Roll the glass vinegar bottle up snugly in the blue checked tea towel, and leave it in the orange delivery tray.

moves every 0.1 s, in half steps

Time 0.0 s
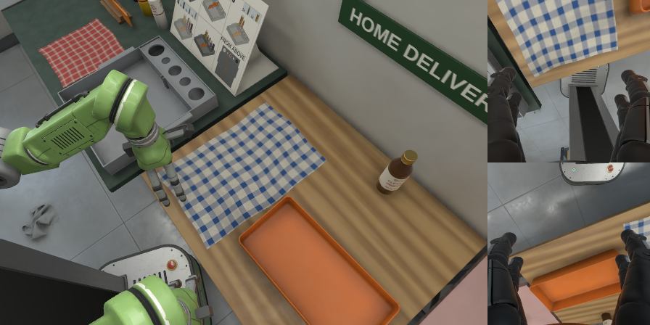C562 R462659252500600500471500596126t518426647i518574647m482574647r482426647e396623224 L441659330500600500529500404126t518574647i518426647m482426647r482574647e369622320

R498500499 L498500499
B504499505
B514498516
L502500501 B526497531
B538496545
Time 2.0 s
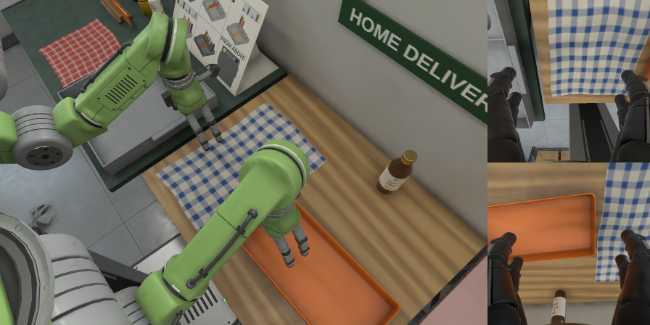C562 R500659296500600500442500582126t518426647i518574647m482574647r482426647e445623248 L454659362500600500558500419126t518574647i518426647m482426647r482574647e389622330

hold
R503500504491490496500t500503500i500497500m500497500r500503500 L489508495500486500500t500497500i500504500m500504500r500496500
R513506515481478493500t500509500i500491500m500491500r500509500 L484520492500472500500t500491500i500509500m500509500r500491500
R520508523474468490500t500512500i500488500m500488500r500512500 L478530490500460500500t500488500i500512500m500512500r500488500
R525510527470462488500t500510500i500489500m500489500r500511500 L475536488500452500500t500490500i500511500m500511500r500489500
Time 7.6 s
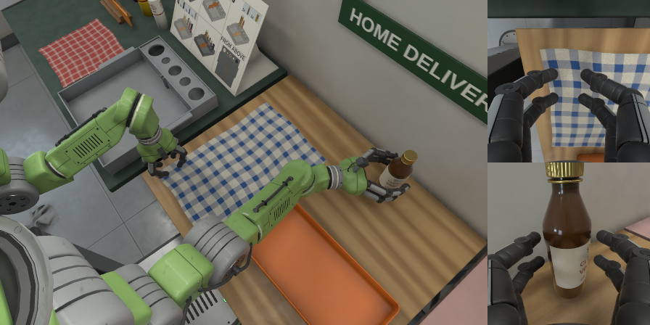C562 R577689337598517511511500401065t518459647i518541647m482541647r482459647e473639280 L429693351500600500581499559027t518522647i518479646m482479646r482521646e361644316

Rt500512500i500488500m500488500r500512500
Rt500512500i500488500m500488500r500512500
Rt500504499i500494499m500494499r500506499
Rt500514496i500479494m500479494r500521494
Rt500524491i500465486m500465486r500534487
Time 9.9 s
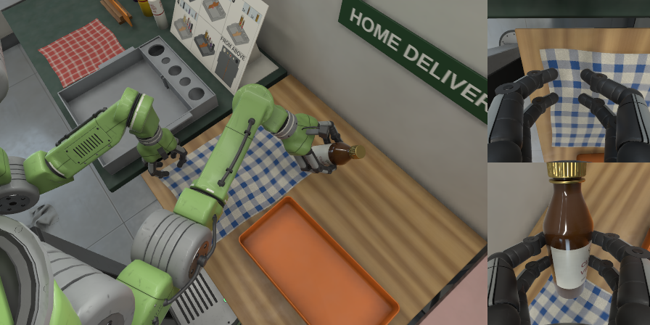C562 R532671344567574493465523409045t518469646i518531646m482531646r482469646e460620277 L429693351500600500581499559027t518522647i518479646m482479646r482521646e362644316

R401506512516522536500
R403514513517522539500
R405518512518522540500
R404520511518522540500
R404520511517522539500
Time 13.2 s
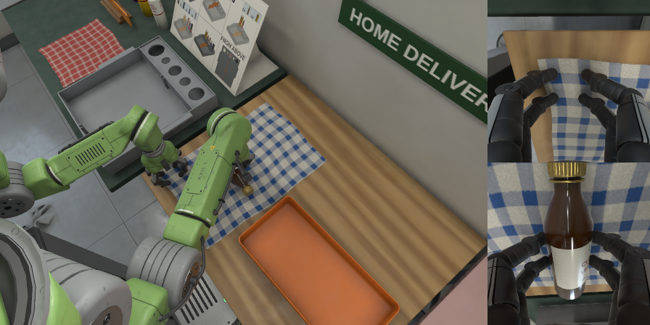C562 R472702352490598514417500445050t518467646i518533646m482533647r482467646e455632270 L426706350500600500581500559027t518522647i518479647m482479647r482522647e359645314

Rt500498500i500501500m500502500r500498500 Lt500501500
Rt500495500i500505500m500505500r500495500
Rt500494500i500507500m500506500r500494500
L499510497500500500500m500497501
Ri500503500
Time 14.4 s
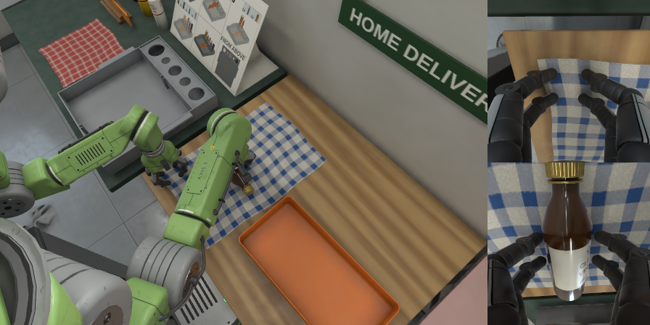C562 R472703352490599514417500445063t518460646i518540646m482540647r482460646e455633270 L427706350500600500581500559028t518522647i518478647m482478647r482522647e359645314

hold
hold
R502500501
hold
hold
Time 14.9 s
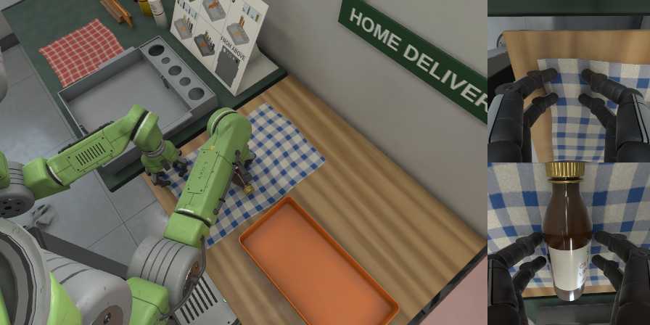C562 R472703352490599514417500445063t518460646i518540646m482540647r482460646e455633271 L427706350500600500581500559028t518522647i518478647m482478647r482522647e359645314

Lm500496501r500503500
R502488496 L499508497
R503464493 L499506497
R505446480t500505500i500494500m500494500r500506500 Li500497501
R504438464498498499500t500511500i500489500m500489500r500511500
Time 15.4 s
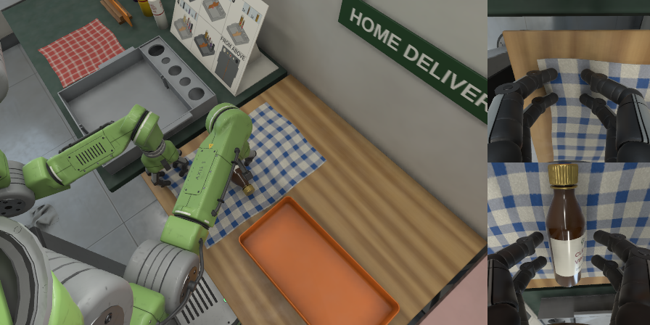C562 R473694349491599514417500445058t518463646i518537646m482537647r482462646e454631268 L427706350500600500581500559028t518522647i518478647m482478646r482523646e359645314

R497452443495498496500t500512500i500488500m500488500r500512500 Li500497501
R485482420492496494500t500512500i500488500m500488500r500512500 Lr500501501
R481504406487496494500t500502500i500496500m500496500r500504500
R478510403487496494500t500511497i500484496m500483495r500516496e478502427 Le498498499
R479510405487496494500t500503500i500497500m500496500r500503500e478510427 Le498496499
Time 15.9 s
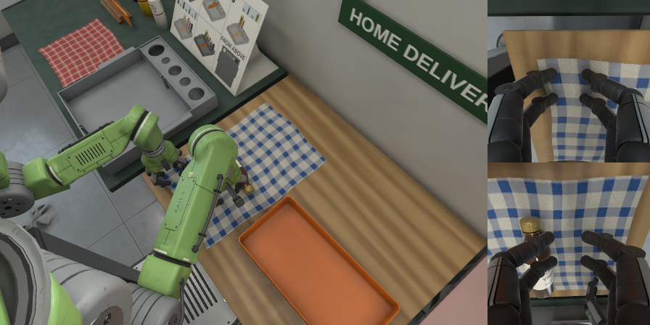C562 R468691327496600507418501442026t518478645i518520645m482520645r482479645e449629251 L427706350500600500581500559028t518522647i518478647m482478646r482523647e359645314

R480510408487496494500t500506499i500492498m500491498r500508498e480516431 Lt500500499r500500501e498496499
R481516420489496495500t500513496i500481494m500482494r500518494e484522437 Lt500499500e498496499
R479528434493496497500t500501500i500498500m500499500r500501500
R479538452495498497500t500495502i500507503m500508503r500493503 L498506499m500496501
R483544472
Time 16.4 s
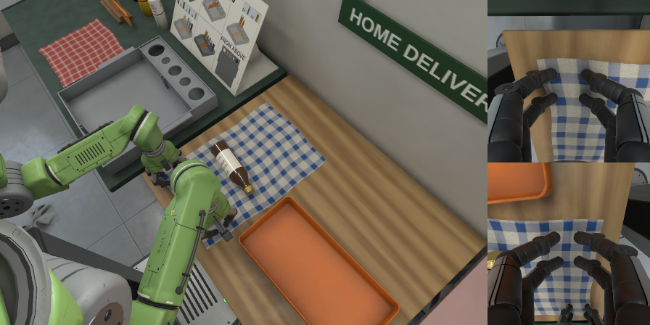C562 R463697309500600500420500440020t518480646i518517645m482517645r482482645e444632235 L427706350500600500581500559028t518521647i518478647m482477647r482522647e359644314

R485544484 Lt500501500
R487540489 Lr500501500
R488532492
R492522494 Lm500497502
R494514495 Lm500497501r500501500
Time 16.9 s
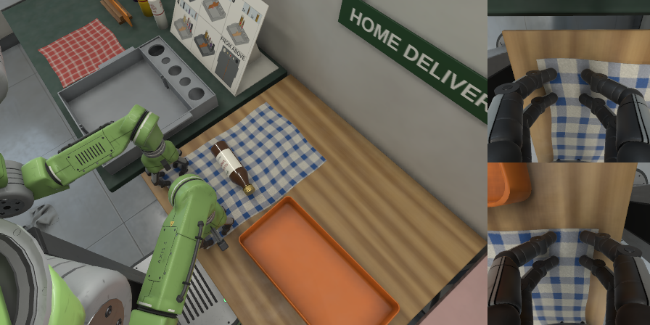C562 R460706307500600500420500440027t518478646i518521646m482521647r482478647e444635232 L427706350500600500581500559029t518522647i518477647m482477647r482522647e359644314

Li500498500
Lm500497501r500500499
Lr500499500
Ri500502500m500502500 Li500499501
Rt500505500i500496500m500496500r500505500 Lt500495500i500504500m500504500r500496500
Lm500505500r500495500
Lt500495500i500505500r500495500
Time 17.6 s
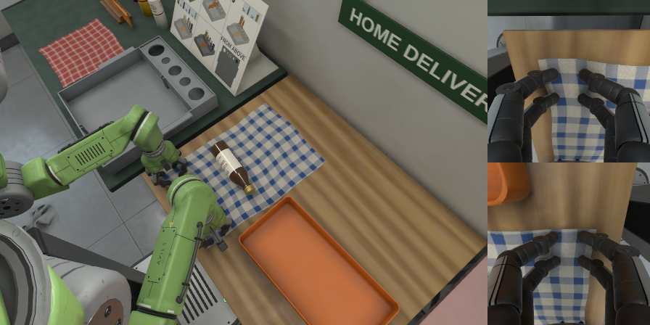C562 R460706306500600500420500440020t518482646i518518646m482518646r482481647e444635232 L427706350500600500581500559022t518518647i518480646m482481646r482520647e359644314

Rt500504500i500496500m500496500r500505500 Lt500495500i500504500m500505500r500495500
Rt500504500i500496500m500496500r500505500 Lt500495500i500504500m500504500r500495500
Rt500504500m500496500r500505500 Lt500495500i500504500m500504500r500495500
Rt500504500i500496500m500496500r500505500 Lt500495500i500504500m500504500r500495500
Rt500504500i500496500m500496500r500505500 Lt500495500i500504500m500504500r500495500
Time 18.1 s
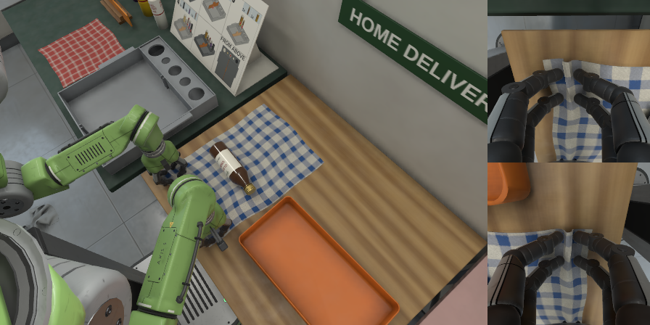C562 R460706307500600501420500440010t518487646i518513646m482513646r482487647e444635232 L427706350500600500581500559010t518512647i518486646m482487646r482515647e359644314

Rt500504500m500496500r500505500 Lt500495500i500504500m500504500r500495500
Rt500504500i500496500m500496500r500505500 Lt500495500i500504500m500504500r500495500
Rt500504500m500496500r500505500 Lt500494500i500505500m500504500r500495500
Rt500504500i500496500m500496500r500505500 Lt500499500m500504501r500494500
Rt500504500i500496500m500496500r500505500 Lt500500499i500501499m500504500r500494499
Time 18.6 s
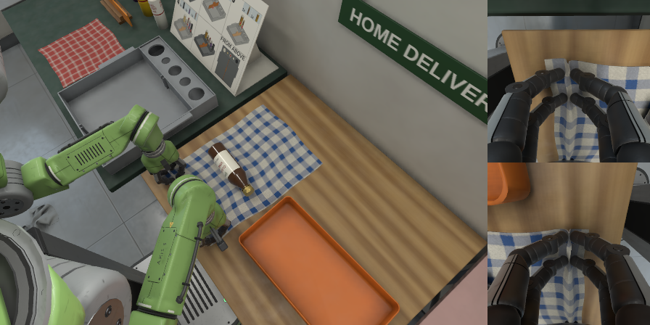C562 R460706307500600501420500440001t518492646i518509646m482508647r482492647e444635232 L427706350500600500581500559006t518509648i518487647m482492647r482509647e359644314

Rt500504500m500495500r500506500 Lm500505500r500493499
Rt500505500i500495500m500494500r500504500 Lm500506499r500493499
Rt500501499i500494499m500493499r500502499 Li500501500r500498500
Ri500493499m500498499 Lt500494498i500509497m500510496r500490496
Rt500509496i500490495m500489494r500513494 Lt500484492i500523489m500524486r500476486
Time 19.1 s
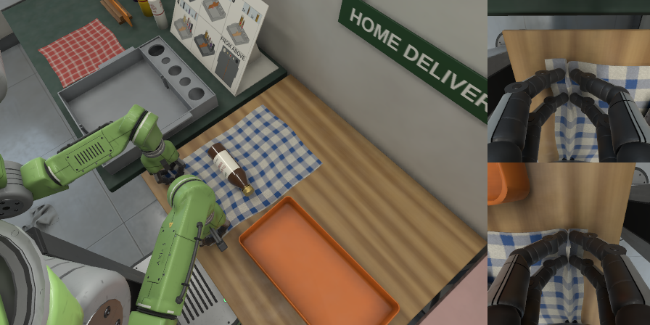C562 R460706306500600501420500440000t518491647i518507648m482507648r482491648e444635231 L427706350501600500581500559000t518507646i518490646m482493647r482509648e359644314

Rt500520491i500477487m500475486r500527486 Lt500476486i500534479m500535476r500464476
Rt500528484i500465476m500464476r500539475 Lt500476485i500534478m500538473r500461473
R503500499t500529483i500462474m500461473r500541472 L502498501
R507486503t500529482e499506506 L505484503m500537474
R511470510e499510511 L512470508
